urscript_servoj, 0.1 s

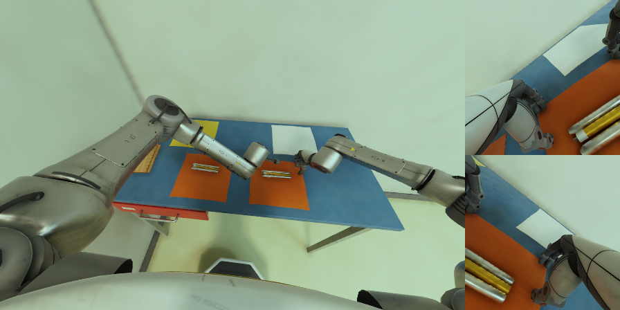R joints 43 60 -60 99 -145 54 -119, 621 -278 149, 3 0 -100, 100 -1 3, 50, tips 13 17 134, 25 83 135, 6 84 135, -11 84 132. L joints 79 20 -110 95 32 -66 119, 626 -60 149, 2 0 -100, -100 0 -2, 49, tips 13 -18 134, 25 -84 136, 7 -84 135, -12 -84 132. Torso joints 849. Base. Head 6 50. Camera 133 6 795, 64 7 -77, 11 -99 0
servoj([0.7548, 1.0533, -1.0396, 1.7259, -2.5240, 0.9402, -2.0811]) # right
rq_move(132) # right
set_thumb([0.013, 0.017, 0.134]) # right
set_index([0.025, 0.083, 0.135]) # right
set_middle([0.006, 0.084, 0.135]) # right
set_ring([-0.011, 0.084, 0.132]) # right
servoj([1.3730, 0.3550, -1.9255, 1.6503, 0.5530, -1.1465, 2.0830]) # left
rq_move(134) # left
set_thumb([0.013, -0.018, 0.134]) # left
set_index([0.025, -0.084, 0.136]) # left
set_middle([0.007, -0.084, 0.135]) # left
set_ring([-0.012, -0.084, 0.132]) # left
set_torso([0.849])
set_base([0.000, 0.000, 0.0000])
set_head([0.1055, 0.8736])

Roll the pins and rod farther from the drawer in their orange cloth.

servoj([0.7553, 1.0512, -1.0408, 1.7203, -2.5232, 0.9380, -2.0835]) # right
set_thumb([0.013, 0.018, 0.134]) # right
set_middle([0.006, 0.084, 0.136]) # right
set_ring([-0.011, 0.085, 0.132]) # right
servoj([1.3682, 0.3511, -1.9272, 1.6416, 0.5497, -1.1428, 2.0824]) # left
set_thumb([0.014, -0.018, 0.134]) # left
set_middle([0.006, -0.084, 0.135]) # left
set_base([0.000, 0.000, 0.0001])
set_head([0.1072, 0.8739])
